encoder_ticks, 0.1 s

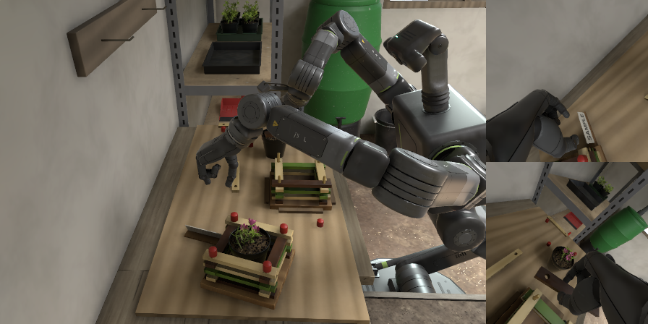R joints 150 3 -112 86 -63 112 -33, 482 -45 173, 1 0 -100, 18 -98 0, 7, tips 15 31 124, 15 63 126, 7 45 62, -10 42 56, -22 42 51. L joints 139 41 -108 79 98 -67 27, 656 227 182, -1 0 -100, -98 21 1, 21, tips 15 -22 124, 15 -72 125, 6 -43 74, -10 -40 66, -21 -39 59. Torso joints 120. Base. Camera 564 981 709, 4 -85 -53, -100 -3 -2
3758,2086,778,3023,1330,3318,1673,7,15,31,124,15,63,126,7,45,62,-10,42,56,-22,42,51,3634,2512,823,2948,3164,1291,2350,21,15,-22,124,15,-72,125,6,-43,74,-10,-40,66,-21,-39,59,120,0,0,2048

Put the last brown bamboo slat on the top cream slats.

3745,2030,774,2978,1416,3345,1809,0,18,47,119,18,45,120,7,45,63,-11,42,56,-22,42,50,3623,2512,832,2930,3177,1298,2304,21,16,-23,124,15,-72,125,6,-43,74,-10,-41,66,-21,-39,60,121,0,0,2048
